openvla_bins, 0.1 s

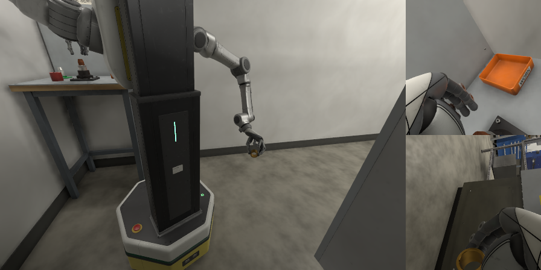R 308 108 974, -22 93 -30, 95 14 -27, 33, tips 15 27 134, 26 75 135, 7 77 135, -11 47 60. L -757 -506 989, 0 91 42, -25 41 -88, 67, tips 12 -9 134, 25 -92 135, 7 -93 136, -11 -92 132. Base. Camera 1022, 1 -90 -43

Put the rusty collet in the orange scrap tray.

128 128 128 128 128 128 46 128 128 128 128 128 128 128 128 128 128 128 128 128 128 128 128 128 128 165 128 128 128 128 128 128 128 128 128 128 128 128 129 130 128
